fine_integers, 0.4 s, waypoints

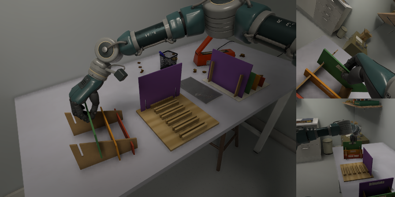R 674 -102 136, 3 3 -100, 49 87 4, 0, tips 16 39 124, 22 55 125, 4 53 125, -12 50 121, -28 51 109. Base. Camera 293 201 544, 37 -70 -61, -89 -45 -4
67356,-10247,13641,7864,30152,589,32,1555,3856,12421,2174,5478,12533,391,5298,12489,-1233,4992,12126,-2789,5102,10948,0,0,0

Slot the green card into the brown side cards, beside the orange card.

67423,-10279,12688,7868,30146,596,0,1607,5108,11973,2080,4620,12231,405,5097,12406,-1149,4696,11989,-2781,5099,10949,-4,-3,0
